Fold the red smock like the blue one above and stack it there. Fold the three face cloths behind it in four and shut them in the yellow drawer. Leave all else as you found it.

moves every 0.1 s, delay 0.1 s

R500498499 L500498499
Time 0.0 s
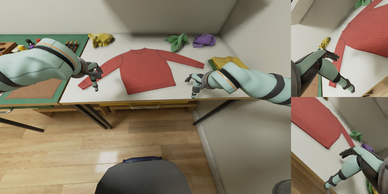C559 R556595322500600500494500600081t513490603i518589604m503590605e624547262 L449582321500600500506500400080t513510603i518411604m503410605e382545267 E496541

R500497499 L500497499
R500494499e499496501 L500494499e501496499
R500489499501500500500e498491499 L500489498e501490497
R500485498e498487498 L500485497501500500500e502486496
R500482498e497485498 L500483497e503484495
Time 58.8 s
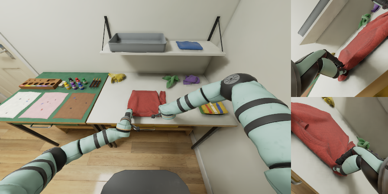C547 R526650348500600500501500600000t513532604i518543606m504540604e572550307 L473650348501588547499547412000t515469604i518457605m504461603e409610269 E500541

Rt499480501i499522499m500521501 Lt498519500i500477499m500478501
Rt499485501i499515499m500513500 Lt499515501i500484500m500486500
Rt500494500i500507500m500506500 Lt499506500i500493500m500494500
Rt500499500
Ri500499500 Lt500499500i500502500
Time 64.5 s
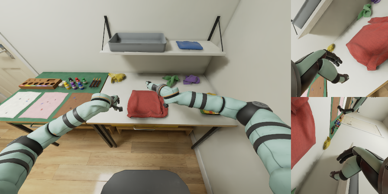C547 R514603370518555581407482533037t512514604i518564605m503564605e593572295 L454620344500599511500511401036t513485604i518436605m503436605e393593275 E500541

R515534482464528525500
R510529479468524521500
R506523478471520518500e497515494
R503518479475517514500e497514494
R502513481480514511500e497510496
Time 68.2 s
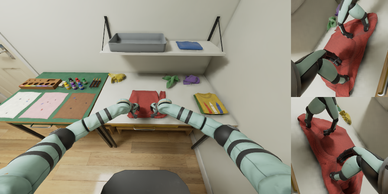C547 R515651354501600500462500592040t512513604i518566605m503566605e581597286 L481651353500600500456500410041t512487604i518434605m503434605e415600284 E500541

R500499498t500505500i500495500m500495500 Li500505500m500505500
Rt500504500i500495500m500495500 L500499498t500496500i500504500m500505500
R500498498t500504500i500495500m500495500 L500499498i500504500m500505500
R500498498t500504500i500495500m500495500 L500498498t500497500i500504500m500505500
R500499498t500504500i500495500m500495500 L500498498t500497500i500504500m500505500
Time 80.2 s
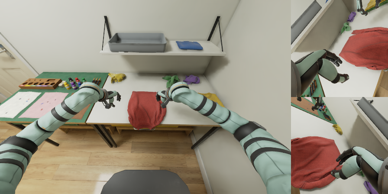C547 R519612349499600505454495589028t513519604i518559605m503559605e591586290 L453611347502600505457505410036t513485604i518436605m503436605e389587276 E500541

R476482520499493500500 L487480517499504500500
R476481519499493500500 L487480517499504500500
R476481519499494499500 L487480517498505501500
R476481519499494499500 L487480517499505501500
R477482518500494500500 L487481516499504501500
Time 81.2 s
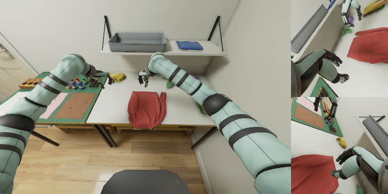C547 R495596369500600500436501577028t513519604i518559605m503559605e565570305 L440594364500600499444499417036t513485604i518436605m503436605e392573286 E500541

hold
hold
R501498499500499500500
R501498499
hold
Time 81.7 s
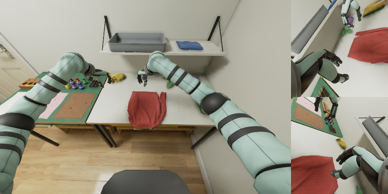C547 R495596369500600500436500577028t513519604i518559605m503559605e564569305 L440593364500600499443500418036t513485604i518436605m503436605e391573286 E500541

L502498499
hold
hold
hold
B503501500
B514504499
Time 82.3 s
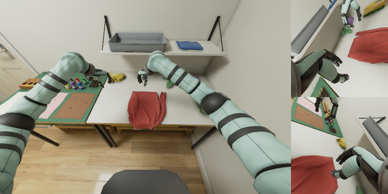C547 R495595369500600500436500577028t513519604i518559605m503559605e564569305 L440593364500600499443500418036t513485604i518436605m503436605e392573286 E500541

B528507499
B539510499
B544512498
B544512498
B538510498
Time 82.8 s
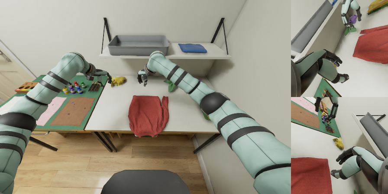C547 R495596370500600500436501577028t513519604i518559605m503559605e563570305 L440593365500600499443499418036t513485604i518436605m503436605e392573287 E500541

L502494492 B526507499
B512504500
hold
hold
hold
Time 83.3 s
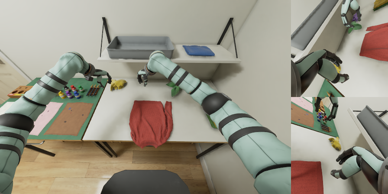C547 R495595368500600500436500576028t513519604i518559605m503559605e565569303 L440593363500600499443500418036t513485604i518436605m503436605e391573284 E500541

hold
hold
hold
hold
hold
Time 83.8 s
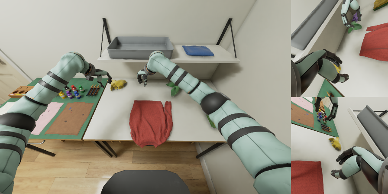C547 R495596369501600499436501577028t513519604i518559605m503559605e564569304 L440593364500600499443499418036t513485604i518436605m503436605e392573285 E500541

hold
R501499499
R501503500e498504501 L501503500e500501502
R501509500e499511502 L501509500e497504502
R501516499e500519504 L501516500e496511503
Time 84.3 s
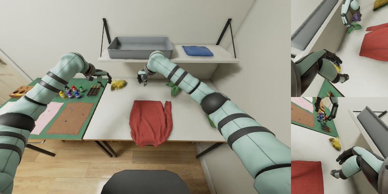C547 R495596369501600500436500577028t513519604i518559605m503559605e564570305 L440593364500600499443500418036t513485604i518436605m503436605e391573286 E500541

R501521499499500500500e501523505 L501520500e495515504
R501525499e502526506 L501525499499500500500e495518503
R501522499e503526506 L500522499e495518504
R501520499e503525507 L501520499e495518504
R501519499e503524507 L501518498e495518505
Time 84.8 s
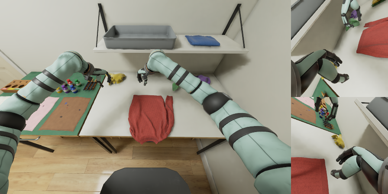C549 R495597364501600499436501577028t513519604i518559605m503559605e566571302 L440595359500600498443499418036t513485604i518436605m503436605e388569281 E500541

R501518499e503524507 L501518498e496519505
R501518499e503523507 L501518499e496518505
R501518498e503523508 L501517499e496518505
R501518498e503524508 L501518499e496518506
R501518499e503523509 L501518499e495518505
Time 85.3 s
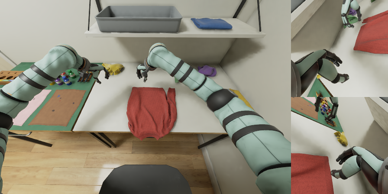C553 R495594356501600499436501577028t513519604i518559605m503559605e569572298 L440592351500600499443499418036t513485604i518436605m503436605e384566275 E500541

R501518499e504523509 L501518499e495518505
R501516498e504522510 L501516498e495516505
R501513498e504519510 L501513498e495514505
R501508498501500500500e504515511 L501508498e495512506
R501500498e503506508 L501500498501500500500e497505504
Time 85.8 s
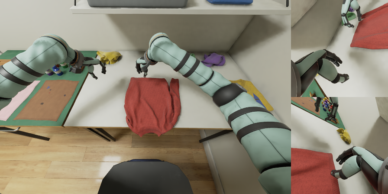C557 R495590348501600499436501577028t513519604i518559605m503559605e571567295 L440587343500600499443499418036t513485604i518436605m503436605e381558269 E500541

Re501500503 Le499500502
hold
hold
L501500499
hold
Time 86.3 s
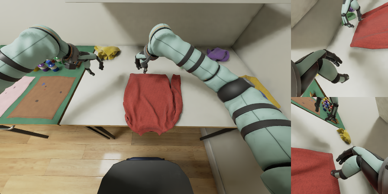C558 R495585345501600500436500577028t513519604i518559605m503559605e572564295 L440583341500600500443500418036t513485604i518436605m503436605e379554268 E500541

R498502502
R495504505500501500500
R492507507500502500500
R490509509500502501500
R489511511501502501500
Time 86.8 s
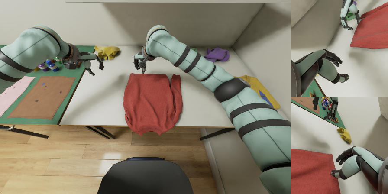C558 R492588347501600499437501578028t513519604i518559605m503559605e569565295 L440583341500600499443500418036t513485604i518436605m503436605e379554267 E500541

R488512512501503500500
R488512512500503500500
R488511512500503501500
R489512511501503501500
R490513510501503500500
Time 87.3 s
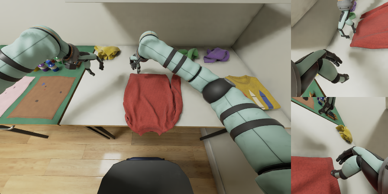C558 R485595355500600499441501581028t513519604i518559605m503559605e559566296 L440583340500600499443500418036t513485604i518436605m503436605e379554267 E500541

R491514509501502500500
R494515507
R497515504
R499514502
R500509500
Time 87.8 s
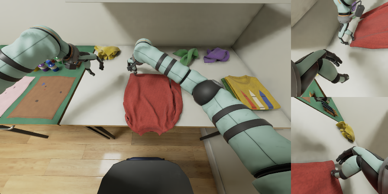C558 R481604360500600499443501582028t513519604i518559605m503559605e552568295 L440583340500600499443500418036t513485604i518436605m503436605e379554267 E500541

hold
hold
R501499499
Ri500499500
Rt500505500i500495500m500495500
hold
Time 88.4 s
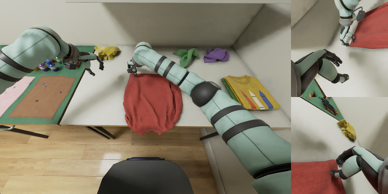C558 R481606360500600500443500582028t513519604i518559605m503559605e551569294 L440583341500600499443500418036t513485604i518436605m503436605e379554268 E500541

Ri500495500m500495500
Rt500505500i500495500m500495500
Ri500495500m500495500
Rt500504500i500494500m500495500
Rt500505500i500494500m500495500
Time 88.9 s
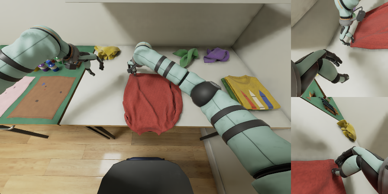C558 R481606360500600500443500582014t513524605i518551606m503551605e551569295 L440583341500600499443500418036t513485604i518436605m503436605e379555268 E500541

Rt500505500i500494500m500495500
Rt500506500i500494500m500495500
Rt500506500i500494499m500495500
Rt500506500i500493499m500495500
Rt500507499i500494498m500495500
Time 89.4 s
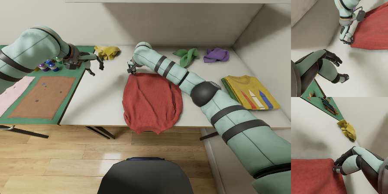C558 R481606360500600500443500582001t513530605i518543606m503544605e551569295 L440583341500600499443500418036t513485604i518436605m503436605e379555268 E500541

Rt500508500m500495500
Rt500508499m500496500
Rt501514495i499493497m501495497
Rt504532485i497484491m501488493
Rt507545473i495476484m502484490
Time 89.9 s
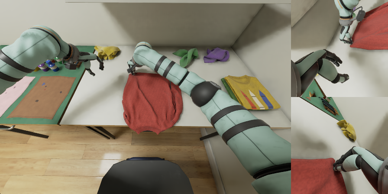C558 R481606360500600500443500582000t512533606i518537604m504540606e551569295 L440583341500600499443500418036t513485604i518436605m503436605e379555268 E500541

Rt508545471i495476483m501484490
hold
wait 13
R502498499
hold
hold
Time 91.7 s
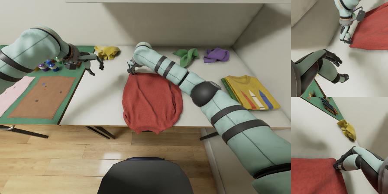C558 R481606360500600500443500582000t511538605i518536603m503540606e551569294 L440583341500600499443500418036t513485604i518436605m503436605e379554268 E500541

hold
R502493497
R504488496
R505485496
R506483496
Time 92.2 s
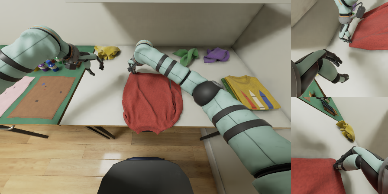C558 R482602359500600500443500582000t511538605i518536603m503540606e553568295 L440583340500600499443500418036t513485604i518436605m503436605e379554267 E500541

R509482495
R510483494
R512484494
R514485493
R515486493
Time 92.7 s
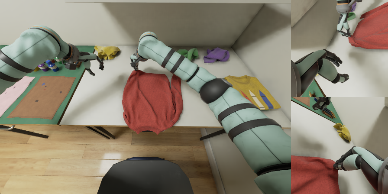C558 R487595357500600500443500582000t511538605i518536603m503540606e558566296 L440583341500600499443500418036t513485604i518436605m503436605e379554267 E500541

R515487493
R515488494
R514489494500501500500
R513490495
R510491495
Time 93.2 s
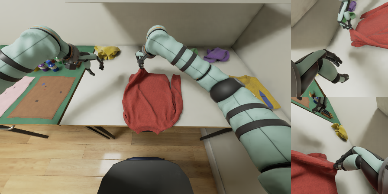C558 R494589354500600501444499583000t511538605i518536603m503540606e567565295 L440583341500600499443500418036t513485604i518436605m503436605e379554267 E500541

R506494497
hold
hold
hold
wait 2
R503499498500499500500 L506501501
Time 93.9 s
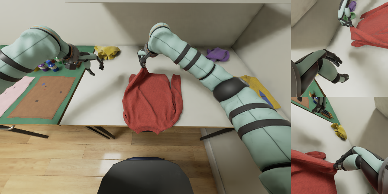C558 R496587354500600500444500583000t511538605i518536603m503540606e569564295 L440583341500600499443500418036t513485604i518436605m503436605e379554267 E500541

R504499498 L513504504500501500500
R505499499500499500500 L517505506
R506499500500499500500 L520506507501501500500
R506499499500499500500 L521507507
R506499498500498500500 L522507508501501500500
